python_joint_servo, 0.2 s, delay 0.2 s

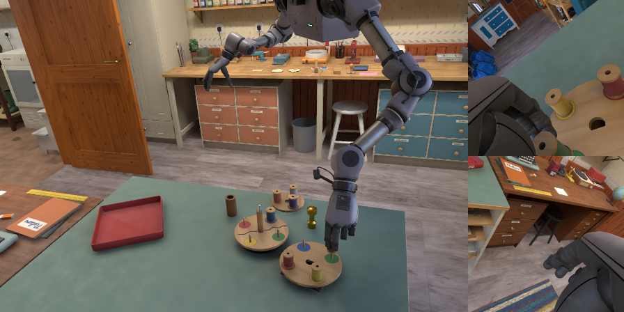R joints -33 53 139 18 -62 43, 350 -360 276, 0 0 -100, 100 0 0, 96, tips 15 -12 123, 26 105 124, 5 106 125, -16 106 122, -40 102 103. L joints -24 45 81 5 -39 74, 318 640 90, 2 1 -100, -62 -78 -2, 21, tips 14 -29 124, 22 -65 125, 5 -64 125, -12 -42 56, -28 -40 51. Torso joints 631. Base. Camera 747 1323 763, -22 -86 -45, -95 29 -9
right.servo_j([-0.581, 0.926, 2.417, 0.311, -1.079, 0.746])
right.gripper.move(0.096)
right.move_thumb(0.015, -0.012, 0.123)
right.move_index(0.026, 0.105, 0.124)
right.move_middle(0.005, 0.106, 0.125)
right.move_ring(-0.016, 0.106, 0.122)
right.move_little(-0.040, 0.102, 0.103)
left.servo_j([-0.416, 0.779, 1.419, 0.089, -0.674, 1.288])
left.gripper.move(0.021)
left.move_thumb(0.014, -0.029, 0.124)
left.move_index(0.022, -0.065, 0.125)
left.move_middle(0.005, -0.064, 0.125)
left.move_ring(-0.012, -0.042, 0.056)
left.move_little(-0.028, -0.040, 0.051)
torso.move(0.631)
base.move(0.000, 0.000, 0.000)

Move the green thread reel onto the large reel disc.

right.servo_j([-0.580, 0.924, 2.417, 0.311, -1.080, 0.745])
left.servo_j([-0.348, 0.709, 1.312, 0.054, -0.618, 1.233])
left.gripper.move(0.006)
left.move_thumb(0.017, -0.049, 0.117)
left.move_index(0.021, -0.054, 0.122)
left.move_middle(0.005, -0.054, 0.121)
left.move_little(-0.027, -0.040, 0.051)
